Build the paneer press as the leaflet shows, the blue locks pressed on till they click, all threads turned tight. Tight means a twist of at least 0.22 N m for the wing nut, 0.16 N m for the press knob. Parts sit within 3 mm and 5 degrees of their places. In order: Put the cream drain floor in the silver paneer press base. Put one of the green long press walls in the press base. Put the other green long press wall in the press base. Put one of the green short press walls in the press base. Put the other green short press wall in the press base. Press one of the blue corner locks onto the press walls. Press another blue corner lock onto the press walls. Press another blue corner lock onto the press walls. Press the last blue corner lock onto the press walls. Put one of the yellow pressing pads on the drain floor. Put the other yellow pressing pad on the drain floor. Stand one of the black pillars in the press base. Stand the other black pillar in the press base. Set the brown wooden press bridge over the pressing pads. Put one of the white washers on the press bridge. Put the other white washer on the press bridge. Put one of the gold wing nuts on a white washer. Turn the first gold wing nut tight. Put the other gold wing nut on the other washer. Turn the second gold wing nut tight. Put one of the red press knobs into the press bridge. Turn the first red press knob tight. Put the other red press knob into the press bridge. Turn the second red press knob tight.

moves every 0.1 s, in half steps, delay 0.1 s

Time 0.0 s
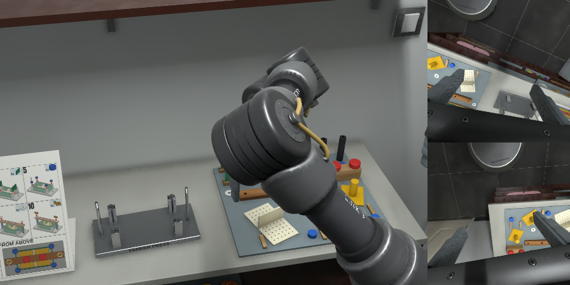C536 R628690492500600500406500465110e689593478 L525685460500600500406500465110e516607396

hold
R500496500 L500496500
R500486500e500486500 L500484500e500486500
R500470500e500468500 L500470500e500470500
R500454500e500454500 L501454498e500454500
R501442498e503448497 L501444498e504448498
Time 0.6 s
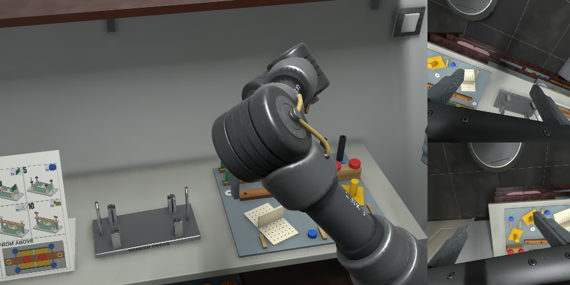C536 R628687492500600500406500465110e689590478 L525682460500600500406500465110e517604396

R501440498e504448495 L501442498e504446498
R500444500e503450497 L500444500e503448500
R502452501e500452500 L500450500e500452500
R500454500e499452502 L499452502e500452500
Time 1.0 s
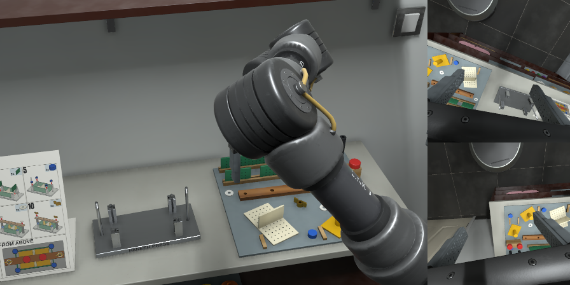C536 R628676492500600500406500465110e690581477 L525672460500600500406500465110e517594396

R500454500e500452500 L500454500e500452500
R500452500e500452500 L500452500e500452500
R500454500e500454500 L501454498e499454502
R501454498e500454500 L502452501e500454500
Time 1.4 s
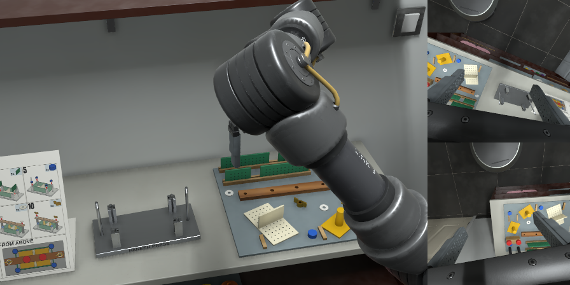C536 R628667492500600500406500465110e690572477 L525663460500600500406500465110e517585396

R500458500e499456502 L502458501e499456502
R500466500e496458505 L500466500e495460503
R500480500e495470506 L500482500e493472502
Le494488500
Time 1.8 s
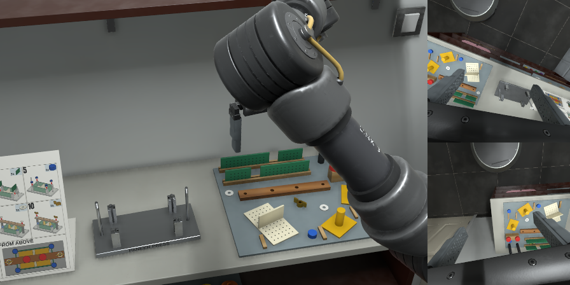C536 R628659492500600500406500465110e689563477 L525654460500600500406500465110e517577396

hold
L500498500
hold
hold
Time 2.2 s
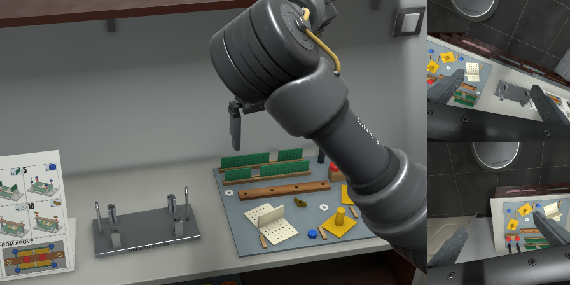C536 R628659492500600500406500465110e689561478 L525654460500600500406500465110e516575397

hold
L497498497
L491498495502498501500
L482498490
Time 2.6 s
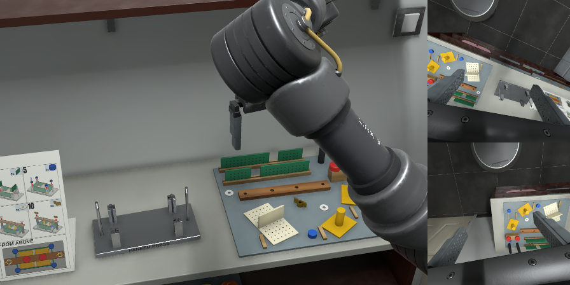C536 R628658492500600500406500465110e689561478 L525653460500600500406500465110e516575396

L473496485504496501500e495502472
L464494478507496501500e495504462
L456494471509494502500e494506451
L449498465509494502500e491510445
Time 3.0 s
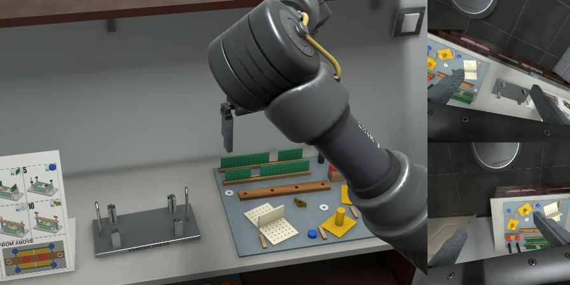C536 R628658492500600500406500465110e689561478 L520653457499600503407500463110e515576392

L443500460509494502500e490514440
L438502453510494501500e488520433
L437508447510494501500e489526429
L437514442510494501500e488532424
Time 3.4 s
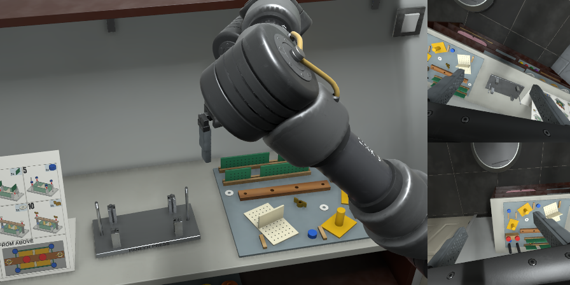C536 R628658492500600500406500465110e689561478 L510653450498600509409502460110e513579380

L438522437511494499500e485540422
L439530436510496498500e483546423
L442542436511498496500e483556423
L449554436509500495500e481564426
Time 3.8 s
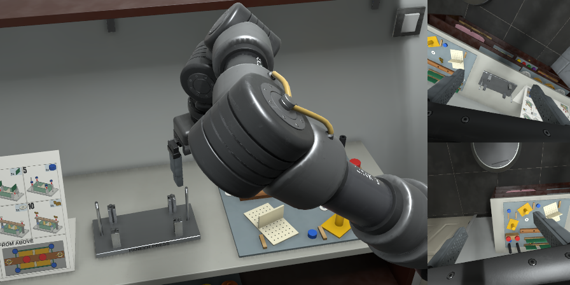C536 R628658492500600500406500465110e689561478 L498657438499599516410506457110e510586365

L456564440511502493500e479574428
L467574446509506492500
L476586454509510492500
L487592466508512494500e475592458
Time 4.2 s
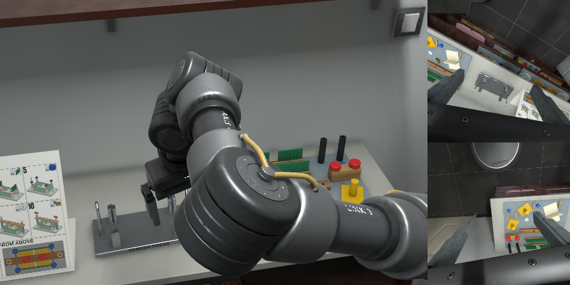C536 R628658492500600500406500465110e689561478 L489668427504597523410514459110e506600352

L497598479506516492500e472594471
L508600491506522492500e470598483
L514600502506526492500e471594494
L522598514505532494500e468592510
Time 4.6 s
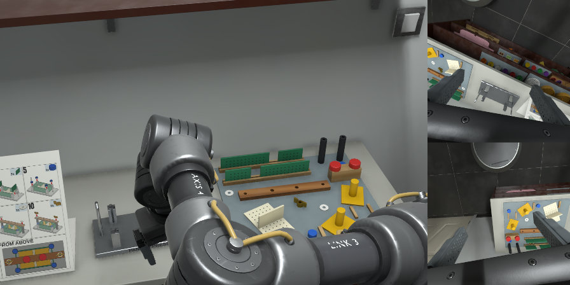C536 R628658492500600500406500465110e689561478 L488687422512595528407521470110e502618345

R502500501 L530596523504536495500e467590524
L534588531504538498500e469580534
L537580536504540501500e472568542
L539572541503542503500e470558548
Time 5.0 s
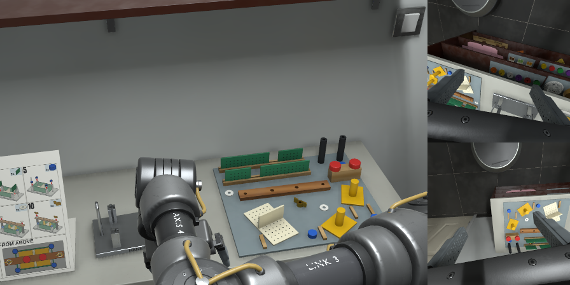C536 R628658492500600500406500465110e689561478 L492705426522594527403525492110e496635348

L539564541500544506500e471548559
L533552541501546508500e473536563
L529546537499546510500
L523538535500544513500
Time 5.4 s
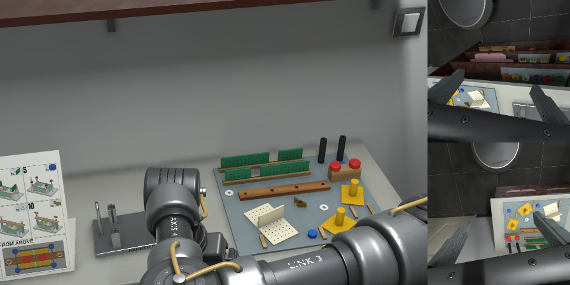C536 R628658492500600500406500465110e689561478 L499718434526594521405522521110e490644359

Re500498500 L518530531498544514500e483508561
L511522527497542516500e484498560
L502516525497544519500e488488561
Re499500502 L496512523496542520500e488480561
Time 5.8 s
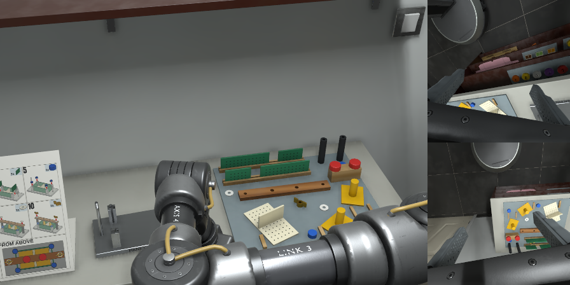C536 R628658492500600500406500465110e689561478 L503724439524596514412515546110e487647370

L491506516496536517500e494478547
L487502513496532517500e497476544
L484498507494530516500e498474540
L482496506494526516500e497474534
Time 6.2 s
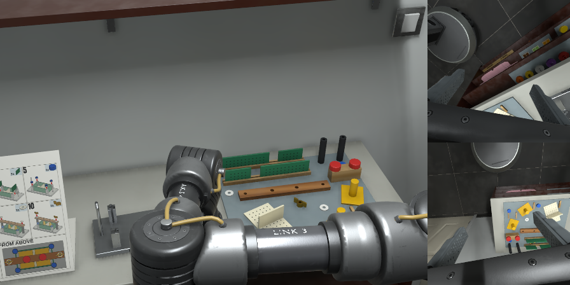C536 R628658492500600500406500465110e689561478 L502725443514599507426506567110e485643380

L481494505496522515500e500476528
L482492503497518513500e500478518
L486492501495514512500e500480518
L487494500497512510500e501484514
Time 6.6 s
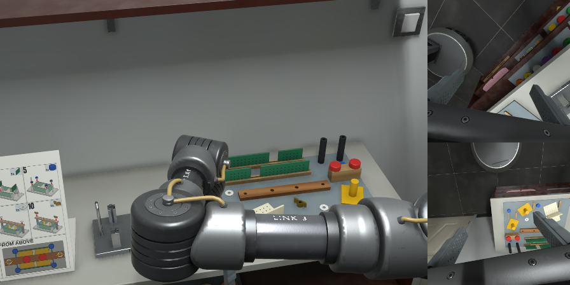C536 R628658492500600500406500465110e689561478 L498724444505600502437502577110e485638386

L490494499496508507500
L493496499499506504500
L497498500
hold
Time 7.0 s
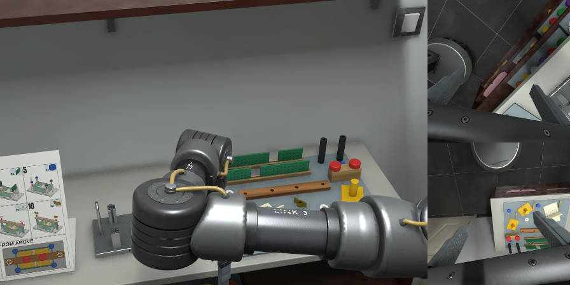C536 R628658492500600500406500465110e689561478 L496723444500600500442500581110e485636388

hold
B503500500
B513500500
B529500500
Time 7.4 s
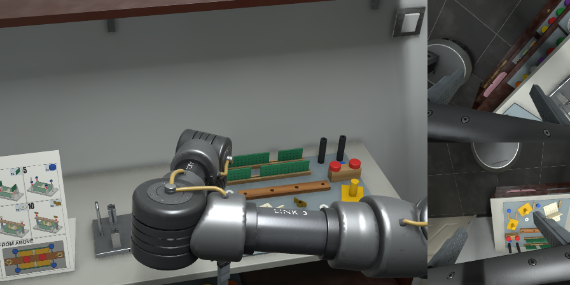C536 R628658492500600500406500465110e689561478 L496723444500600500442500581110e485636388

B544500500
B553500500
B553500500
B547500500
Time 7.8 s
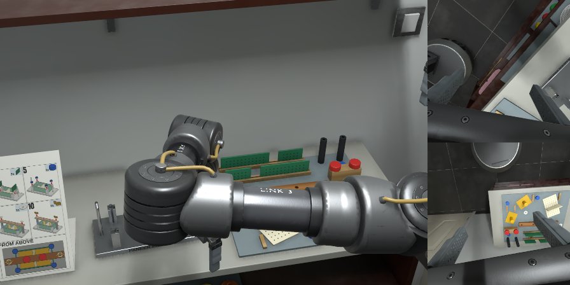C536 R623658507500600500406500465110e684561493 L490723459500600501442499581110e480636403

B534500500
B517500499
B504500493
B499500479
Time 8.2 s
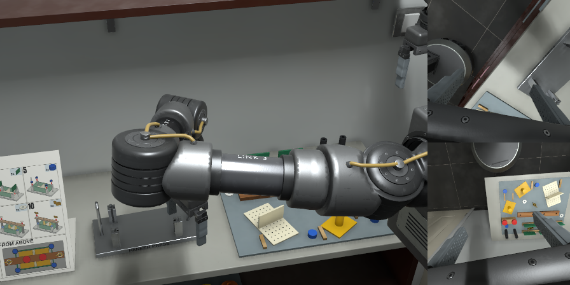C536 R617659523500600499406500465110e678561507 L484724475500600500442500582110e474636417

B499500461
L502500507 B500500446
R503504512 L503502512 B500500436
L503500509 B500500431
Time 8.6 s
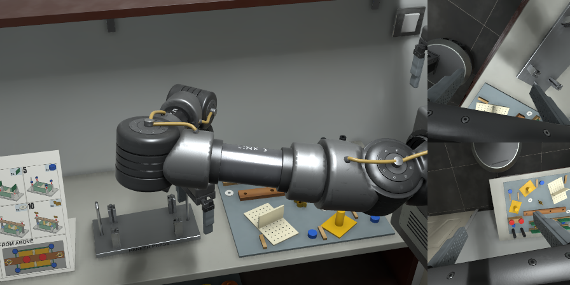C536 R629658522500600500403500477110e690561500 L492723491500600501452500588110e475636440

B500500430
L503496495500500500500 B500500437
B500500448
L496502498 B500500462
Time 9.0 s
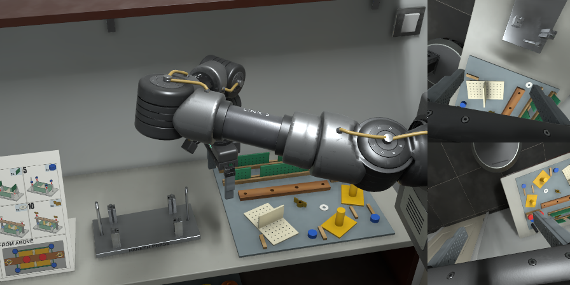C536 R646658523500600500400500494110e700561491 L506723515500600500468500595110e479636465

L496502500 B500500480
R496500501 L494502498
hold
hold
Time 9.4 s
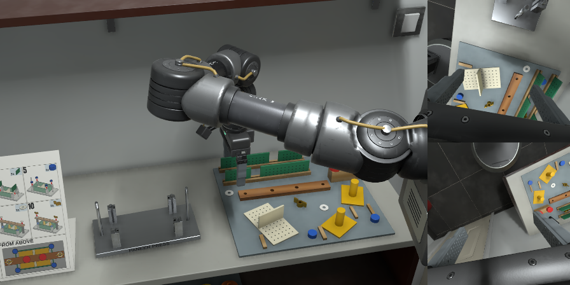C536 R653658522500600500400500501110e705561486 L512724525500600500475500597110e482636476

hold
hold
R501500503 L502500501
hold
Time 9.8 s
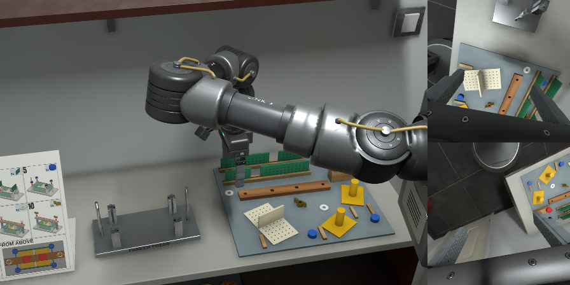C536 R652658521500600500400500501110e704561486 L512723524500600500475500597110e482636475

hold
hold
hold
hold
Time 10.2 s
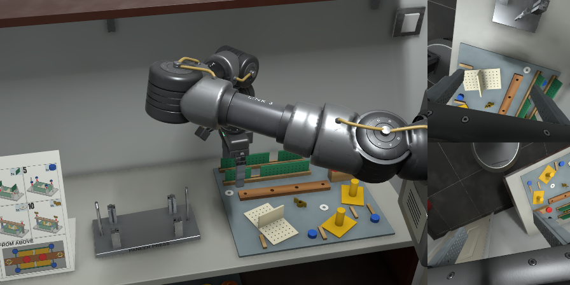C536 R652658521500600500400500501110e704561486 L512724524500600500475500597110e482636475

L485522499
L466544495
L436558490
L413558489500500500468
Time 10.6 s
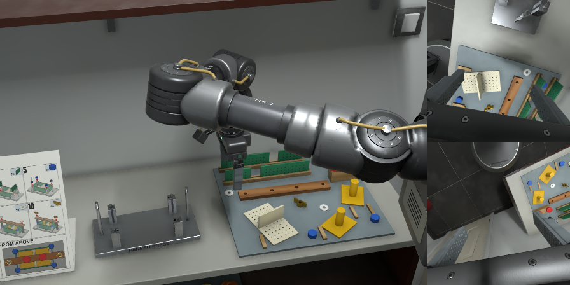C536 R653658522500600500400500501110e704561486 L509727524500600500475500597110e481638474

L395554487
Re502500501 L387548484e487536457
L385540484e486530466
L385536484e495520477
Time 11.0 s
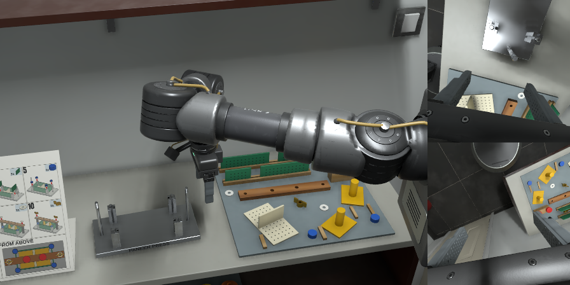C536 R652658522500600500400500501110e704561486 L491738521500600499475501597082e479644468

L399530486
L419526489
L445518494
L465514496
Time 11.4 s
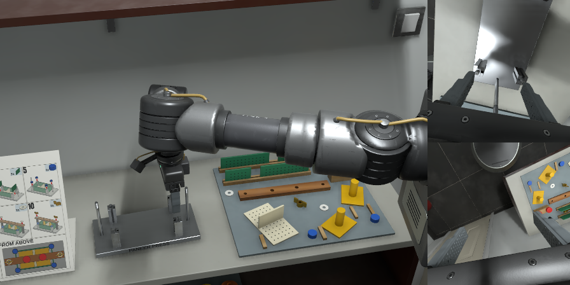C536 R652658522500600500400500501110e704562486 L470745518501600499475501597078e479647465

L484506499
hold
hold
L500500500
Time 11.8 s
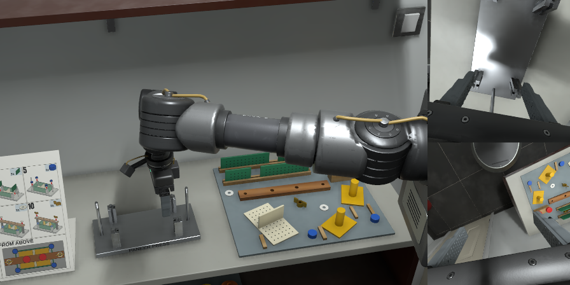C536 R652658522500600500400500501110e704562486 L467746518500600500475500597078e479647466

hold
L500510500
L502526501
L502538501
L501542503
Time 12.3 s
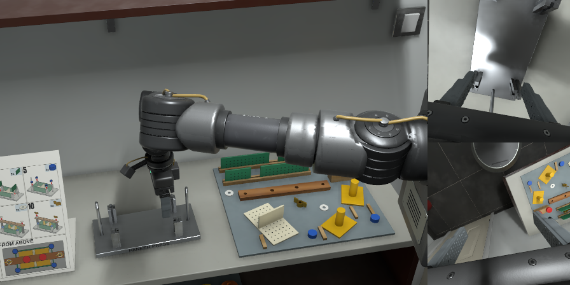C536 R652658521500600500400500501110e704562486 L467749518500600500475500597078e479648468

L501534503
L500526500
L504514499e502510501
L512506502e501510496
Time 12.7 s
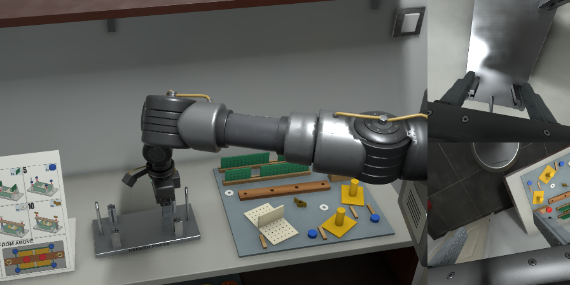C536 R652658522500600500400500501110e704562486 L467755518500600500475500597078e480650470

L518500504e499510496
L520500505e500504500
L520500505
L530500506
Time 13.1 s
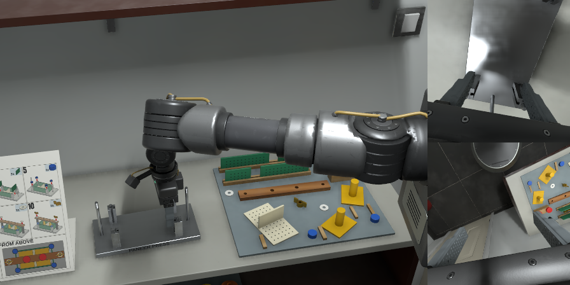C536 R652658521500600500400500501110e704562486 L469756519499600500475500597078e480651469

L537500509501500498500
L543498511
L546496514
R512500502 L549496517
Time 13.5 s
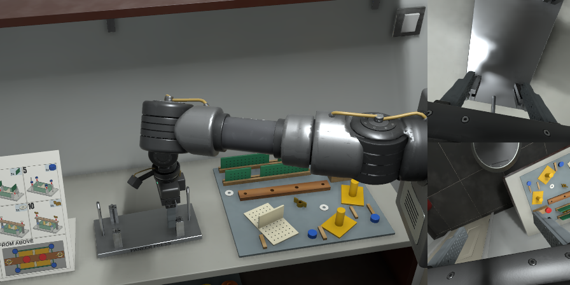C536 R651658521500600500400500501110e704561486 L470756518499600499475501597078e480651469

L548496519
L548494519
R512502502 L548494519
L545492518
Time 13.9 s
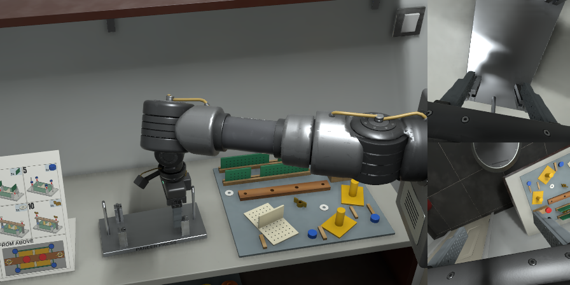C536 R651658521500600500400500501110e704561486 L474756519498600499474501597078e480651470

L543492515
R508500501 L542492514
L542492514
L542494514
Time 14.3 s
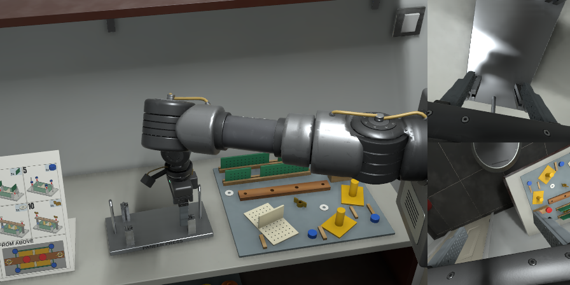C536 R651658521500600500400500501110e705561486 L478756520499600499474501597078e480651471

L543494515
L545494516
L543494515
L543492515
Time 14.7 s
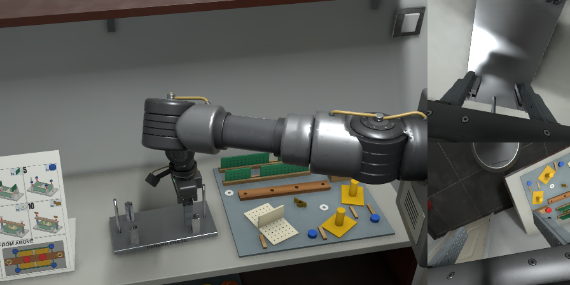C536 R651658521500600500400500501110e704561486 L481756521499600499474501597078e480651472

L543494517
L541492516
L539494516
L537492515
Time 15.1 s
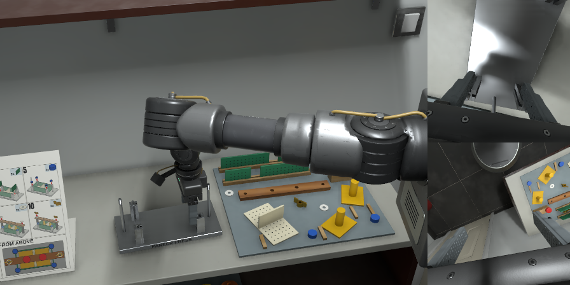C536 R651658521500600500400500501110e704561486 L483756521498600499474501597078e481651473

hold
hold
L524494510
hold
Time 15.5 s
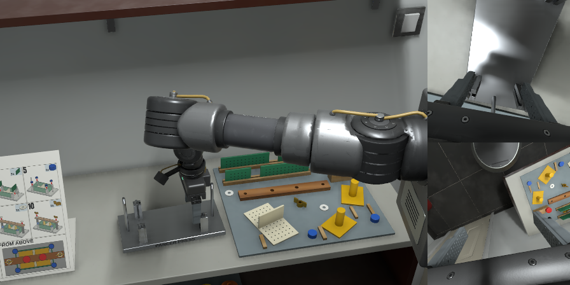C536 R651658521500600500400500501110e704561486 L486756522499600499474501597078e481652473

hold
hold
L499492504
L485486501
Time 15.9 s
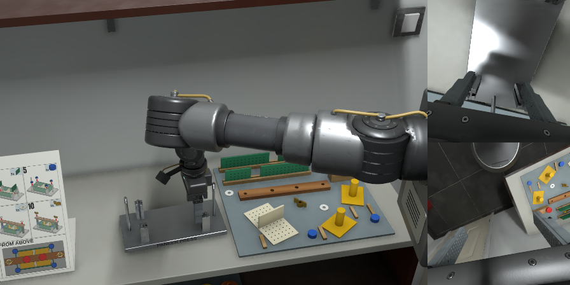C536 R652658521500600500400500501110e704561486 L487756522499600499475501597078e481652473

L483468500
R502500501 L489454494
L502456482500498500500
R496500499 L510466463500494500500
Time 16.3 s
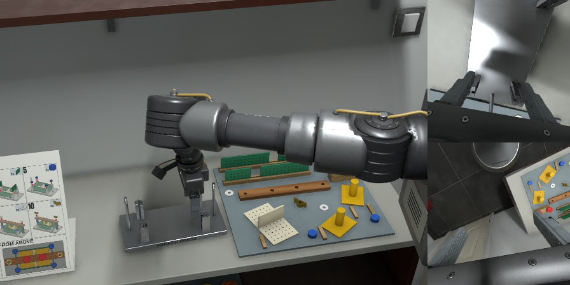C536 R653658522500600500400500501110e704561486 L485751523500600500476500597078e480650471

L535478442500490500500
L560486430500486500500
L591494438500484500500
R504500499 L614500463500484500460
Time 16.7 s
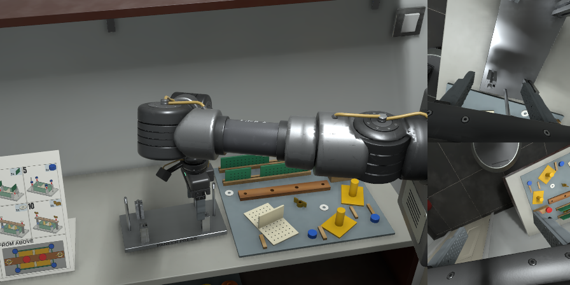C536 R652658521500600500400500501110e704562486 L492746511500600500468500595078e477649459

L628506496501482498460e509498558
L631512520499482497460
L627512537498482499460
L622514544498482499460
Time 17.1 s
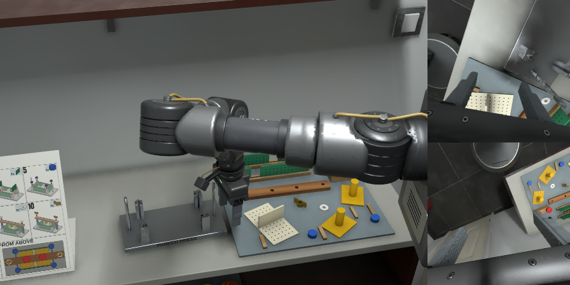C536 R652658521500600500400500501110e704561486 L512747510500600501459499591062e479649468

L606512543500484500500
L585512536501486498500
L559510525501490498500
L537508515
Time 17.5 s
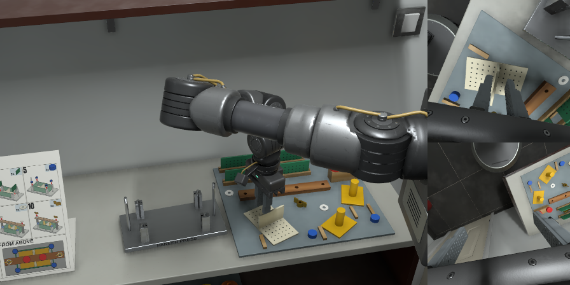C536 R653658522500600500400500501110e704561486 L534750518500600500449500586022e489652492

hold
L506502502
hold
hold
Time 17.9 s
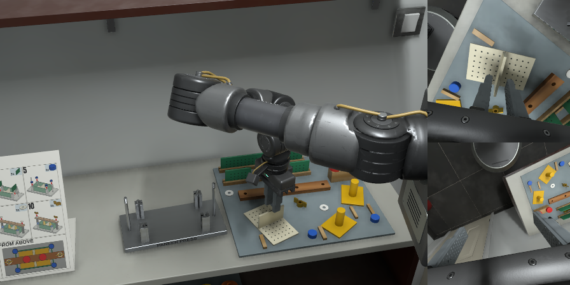C536 R652658522500600500400500501110e704561486 L538750520500600500447500585022e491652494

L497514501
L497526501
L497534501
L500530500e507510509
L500524500
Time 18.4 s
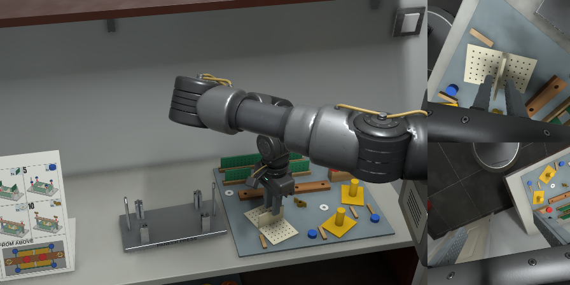C536 R652658522500600500400500501110e704561486 L537754520500600500448500585022e491654495

L500516500
hold
hold
hold
